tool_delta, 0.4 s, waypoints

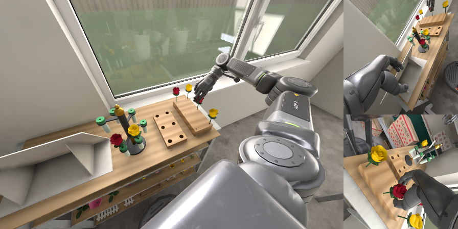R 170 430 538, -18 97 18, -70 0 -71, 50, tips 15 15 124, 23 79 125, 7 80 125, -10 40 66, -21 39 60. L -428 185 10, 0 100 0, -17 0 -99, 46, tips 15 -16 124, 24 -77 125, 6 -78 125, -10 -40 66, -21 -39 59. Base. Head -35 47. Camera 588, 0 73 69, 100 0 0

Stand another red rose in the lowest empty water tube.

R500500500500500500480t500503500i500496500m500495500r500500499l500500500 L500500500500500500501t500500500i500500500m500500500r500500500l500500500 B500500500
